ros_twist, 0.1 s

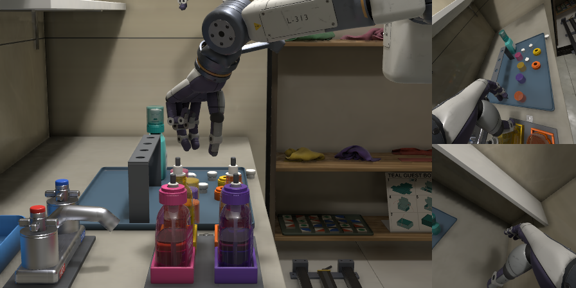R 569 -258 393, 0 0 -100, 100 0 0, 96, tips 15 -12 123, 21 106 124, 4 106 125, -13 107 122, -28 104 102. L 453 397 159, -1 2 -100, -71 71 2, 50, tips 15 -15 124, 24 -79 125, 7 -80 125, -10 -40 66, -21 -39 59. Base. Camera 244 1483 377, 16 -97 -19, -99 -17 0

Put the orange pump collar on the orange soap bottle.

right_twist: {linear: {x: 0.000, y: 0.000, z: 0.000}, angular: {x: 0.00, y: 0.00, z: 0.00}}
right_gripper: {position: 0.096}
right_thumb: {thumb_x: 0.000, thumb_y: 0.000, thumb_z: 0.000}
right_index: {index_x: 0.000, index_y: 0.000, index_z: 0.000}
right_middle: {middle_x: 0.000, middle_y: 0.000, middle_z: 0.000}
right_ring: {ring_x: 0.000, ring_y: 0.000, ring_z: 0.000}
right_little: {little_x: 0.000, little_y: 0.000, little_z: 0.000}
left_twist: {linear: {x: -0.003, y: -0.110, z: -0.038}, angular: {x: 0.02, y: -0.02, z: 1.02}}
left_gripper: {position: 0.050}
left_thumb: {thumb_x: 0.000, thumb_y: 0.000, thumb_z: 0.000}
left_index: {index_x: 0.000, index_y: 0.000, index_z: 0.000}
left_middle: {middle_x: 0.000, middle_y: 0.000, middle_z: 0.000}
left_ring: {ring_x: 0.000, ring_y: 0.000, ring_z: 0.000}
left_little: {little_x: 0.000, little_y: 0.000, little_z: 0.000}
cmd_vel: {linear: {x: 0.000, y: 0.000}, angular: {z: 0.00}}
